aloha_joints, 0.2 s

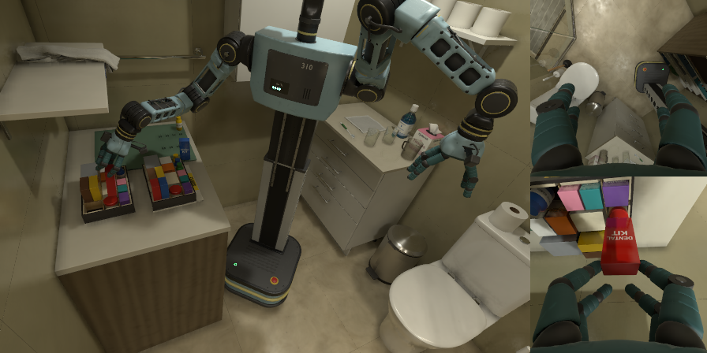R joints -5 34 12 105 12 -78 -45, 470 -507 216, 42 -41 -81, 72 69 2, 42, tips 18 -27 131, 19 31 131, -19 17 129, -19 -17 129. L joints 147 -14 119 115 -141 -65 16, 326 465 461, 0 0 -100, 0 -100 0, 112, tips 19 66 131, 19 -66 131, -19 -66 131, -19 66 131. Torso joints 922. Base. Camera 1005 190 863, -75 -19 -64, -35 93 13
[2.566, -0.237, 2.071, 2.006, -2.458, -1.133, 0.272, 1.00, 0.019, 0.066, 0.131, 0.019, -0.066, 0.131, -0.019, -0.066, 0.131, -0.019, 0.066, 0.131, -0.096, 0.591, 0.215, 1.841, 0.201, -1.353, -0.788, 0.38, 0.018, -0.027, 0.131, 0.019, 0.031, 0.131, -0.019, 0.017, 0.129, -0.019, -0.017, 0.129, 0.922, 0.000, 0.000, 0.000]

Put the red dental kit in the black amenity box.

[2.566, -0.237, 2.071, 2.007, -2.458, -1.133, 0.271, 1.00, 0.019, 0.066, 0.131, 0.019, -0.066, 0.131, -0.019, -0.066, 0.131, -0.019, 0.066, 0.131, 0.088, 0.606, 0.117, 1.567, 0.201, -1.183, -0.850, 0.24, 0.018, -0.023, 0.130, 0.019, 0.023, 0.130, -0.019, 0.023, 0.130, -0.019, -0.023, 0.130, 0.922, 0.000, 0.000, 0.000]
